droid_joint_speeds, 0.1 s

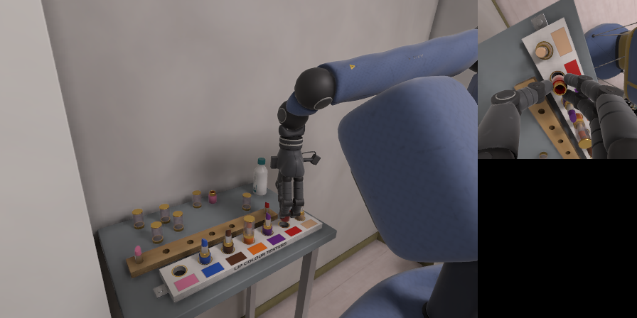R joints 150 35 -116 131 -66 45 21, 500 -129 73, -5 1 -100, -95 29 5, 16, tips 0 -19 176, 15 20 178, -15 20 178. Torso joints 316. Base. Camera -24 258 469, 85 -39 -37, -41 -91 2

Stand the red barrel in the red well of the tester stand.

[-0.01, 0.00, 0.02, 0.06, 0.02, -0.11, 0.05, 0.99, 0.000, 0.000, 0.000, 0.000, 0.000, 0.000, 0.000, 0.000, 0.000, -0.001, 0.000, 0.000, 0.00]
